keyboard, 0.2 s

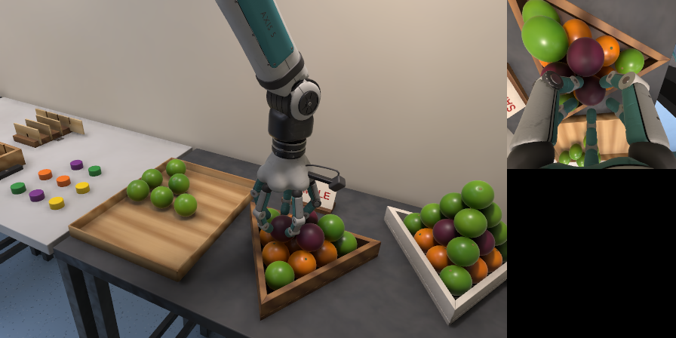R 72 451 602, 0 100 0, -100 0 -7, 51, tips 0 -34 147, 32 -11 147, 20 27 146, -20 27 146, -32 -10 145. Base. Camera 1404, 2 49 87, 100 -4 0

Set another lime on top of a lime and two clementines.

> a5 r17 w3 e1 z3 thumb 0 -2 0 index 2 -1 0 ring -1 1 0 little -2 0 1
